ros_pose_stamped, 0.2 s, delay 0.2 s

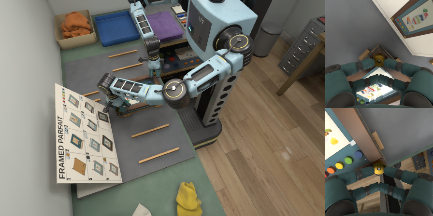R 291 -79 832, -8 5 -100, -48 -88 0, 15, tips 19 -15 107, 19 16 107, -19 5 107, -19 -5 107. L 550 80 832, -6 -7 -100, 72 -70 0, 15, tips 19 16 107, 19 -15 107, -19 -5 107, -19 5 107. Base. Camera 510 643 1636, -18 -51 -84, -94 34 -1
right_pose: {position: {x: 0.2912, y: -0.0794, z: 0.8324}, orientation: {x: -0.968, y: 0.248, z: 0.046, w: 0.012}}
right_gripper: {position: 0.0149}
right_thumb: {thumb_x: 0.0186, thumb_y: -0.0151, thumb_z: 0.1073}
right_index: {index_x: 0.0186, index_y: 0.0160, index_z: 0.1073}
right_middle: {middle_x: -0.0186, middle_y: 0.0047, middle_z: 0.1073}
right_ring: {ring_x: -0.0186, ring_y: -0.0050, ring_z: 0.1074}
left_pose: {position: {x: 0.5497, y: 0.0800, z: 0.8323}, orientation: {x: 0.921, y: 0.388, z: -0.041, w: 0.018}}
left_gripper: {position: 0.0146}
left_thumb: {thumb_x: 0.0185, thumb_y: 0.0158, thumb_z: 0.1072}
left_index: {index_x: 0.0186, index_y: -0.0150, index_z: 0.1072}
left_middle: {middle_x: -0.0186, middle_y: -0.0046, middle_z: 0.1075}
left_ring: {ring_x: -0.0186, ring_y: 0.0051, ring_z: 0.1072}
base: {forward: 0.0000, left: 0.0000, turn_left: 0.000}

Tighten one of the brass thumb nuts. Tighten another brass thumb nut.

right_pose: {position: {x: 0.2951, y: -0.0748, z: 0.8300}, orientation: {x: -0.908, y: 0.415, z: 0.044, w: 0.020}}
right_gripper: {position: 0.0003}
right_thumb: {thumb_x: 0.0186, thumb_y: -0.0057, thumb_z: 0.1008}
right_index: {index_x: 0.0186, index_y: 0.0006, index_z: 0.0964}
right_middle: {middle_x: -0.0186, middle_y: -0.0086, middle_z: 0.0956}
right_ring: {ring_x: -0.0186, ring_y: 0.0091, ring_z: 0.0951}
left_pose: {position: {x: 0.5445, y: 0.0846, z: 0.8296}, orientation: {x: 0.974, y: 0.220, z: -0.047, w: 0.012}}
left_gripper: {position: 0.0000}
left_thumb: {thumb_x: 0.0185, thumb_y: 0.0062, thumb_z: 0.1013}
left_index: {index_x: 0.0186, index_y: -0.0007, index_z: 0.0972}
left_middle: {middle_x: -0.0186, middle_y: 0.0094, middle_z: 0.0954}
left_ring: {ring_x: -0.0186, ring_y: -0.0087, ring_z: 0.0955}
